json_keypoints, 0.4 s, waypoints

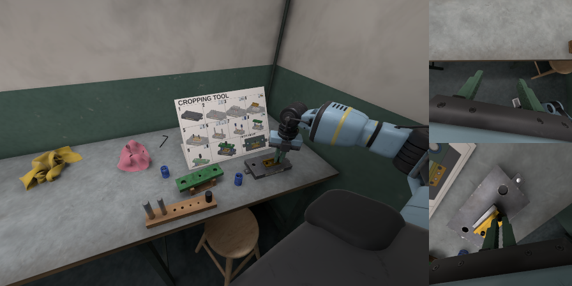R 451 -530 65, 0 0 -100, -71 -71 0, 9. L 461 329 146, 42 -20 -89, -44 -90 0, 68. Base. Head -32 39. Camera 176 -45 546, 66 -41 -63, -53 -85 0
{"right": {"points": [450.7, -529.6, 184.9, 460.7, -519.6, 64.9, 440.5, -539.7, 64.9]}, "left": {"points": [411.3, 353.8, 252.5, 442.0, 290.0, 146.1, 480.7, 368.9, 146.2]}, "base": [0.0, 0.0, 0.000], "head": [-0.558, 0.682]}

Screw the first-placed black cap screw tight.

{"right": {"points": [449.0, -530.8, 184.9, 457.5, -510.8, 64.9, 440.0, -550.7, 65.0]}, "left": {"points": [411.2, 353.4, 252.4, 441.9, 289.6, 146.0, 480.6, 368.5, 146.2]}, "base": [0.1, -0.1, 0.000], "head": [-0.549, 0.681]}
